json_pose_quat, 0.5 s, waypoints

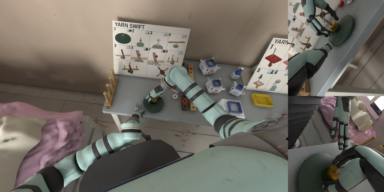R 396 -203 41, 0 0 -100, 1 100 0, 44, tips 13 11 104, 18 67 105, 3 68 105. L 322 -68 21, 7 12 -99, -86 51 0, 25, tips 46 -87 63, 22 -121 81, 4 -129 85. Base. Camera 111 -17 671, 45 -19 -87, -33 -94 4
{"right": {"position": [0.396, -0.203, 0.041], "rotation": [0.001, -0.007, -1.000, -0.002], "gripper": 0.044, "thumb": [0.013, 0.011, 0.104], "index": [0.018, 0.067, 0.105], "middle": [0.003, 0.068, 0.105]}, "left": {"position": [0.322, -0.068, 0.021], "rotation": [0.062, -0.495, 0.866, 0.035], "gripper": 0.025, "thumb": [0.046, -0.087, 0.063], "index": [0.022, -0.121, 0.081], "middle": [0.004, -0.129, 0.085]}, "base": [0.000, 0.000, 0.000]}

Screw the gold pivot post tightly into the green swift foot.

{"right": {"position": [0.398, -0.204, 0.041], "rotation": [0.001, 0.358, -0.934, 0.003], "gripper": 0.037, "thumb": [0.013, 0.014, 0.104], "index": [0.018, 0.064, 0.105], "middle": [0.003, 0.064, 0.105]}, "left": {"position": [0.323, -0.068, 0.021], "index": [0.022, -0.122, 0.080]}}
